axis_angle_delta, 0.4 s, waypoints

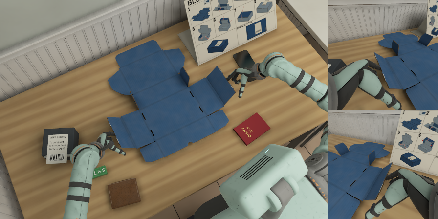R 522 -250 101, -24 61 -76, 95 0 -30, 61, tips 13 -11 103, 12 89 104, 5 37 62. L 527 248 101, -26 -61 -75, -95 2 31, 62, tips 13 11 103, 12 -91 103, 5 -37 62. Base. Camera 80 271 1323, 37 -18 -91, -47 -88 -2

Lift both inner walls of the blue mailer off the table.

right position: 0.3 5.7 5.3; rotation: -1.00 0.02 -0.02 7.7; gripper: 6.0; thumb: 0.0 0.0 0.0; index: 0.1 0.0 0.0; middle: 0.0 -0.1 0.0
left position: 0.3 -5.7 5.2; rotation: 1.00 -0.04 -0.04 8.0; gripper: 6.2; thumb: 0.0 0.0 0.0; index: 0.0 0.0 0.0; middle: 0.0 0.1 0.0
base: 0.0 0.0 0.0
